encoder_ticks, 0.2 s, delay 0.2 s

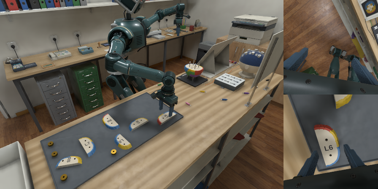R joints 74 76 -85 80 -91 80 128, 434 -519 54, -2 1 -100, -83 55 2, 64. L joints 123 72 -98 114 -71 106 -125, 368 331 284, 0 0 -100, 19 -98 0, 110. Torso joints 366. Base. Camera 531 -1229 642, -26 79 -56, 95 31 -2
2896,2910,1081,2963,1007,2963,3506,64,3443,2864,929,3345,1238,3257,627,110,366,0,0,2048

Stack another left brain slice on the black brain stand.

2881,2899,1076,2950,1005,2944,3504,64,3443,2863,928,3344,1238,3257,627,110,366,0,0,2048
